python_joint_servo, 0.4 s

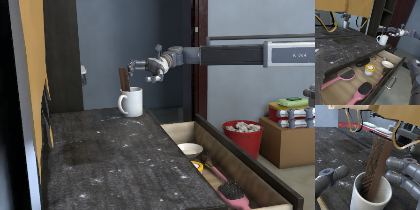R joints 29 88 217 81 -69 -14, 793 -327 272, 76 63 -17, 65 -71 27, 54, tips 0 -36 134, 12 35 135, -12 35 135. L joints 44 89 76 86 -96 8, 558 318 305, 60 -79 -7, -78 -61 18, 126, tips 0 75 145, 12 -74 147, -12 -74 147. Torso joints 457. Camera 1069 1127 552, -22 -94 -25, -97 24 -3
right.servo_j([0.508, 1.539, 0.217, 1.406, -1.197, -0.251])
right.gripper.move(0.054)
right.move_thumb(0.000, -0.036, 0.134)
right.move_index(0.012, 0.035, 0.135)
right.move_middle(-0.012, 0.035, 0.135)
left.servo_j([0.761, 1.549, 0.076, 1.498, -1.679, 0.146])
left.gripper.move(0.126)
left.move_thumb(0.000, 0.075, 0.145)
left.move_index(0.012, -0.074, 0.147)
left.move_middle(-0.012, -0.074, 0.147)
torso.move(0.457)

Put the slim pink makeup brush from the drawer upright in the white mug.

right.servo_j([0.451, 1.597, 0.196, 1.114, -1.346, -0.814])
right.gripper.move(0.055)
right.move_index(0.012, 0.036, 0.135)
right.move_middle(-0.012, 0.036, 0.135)
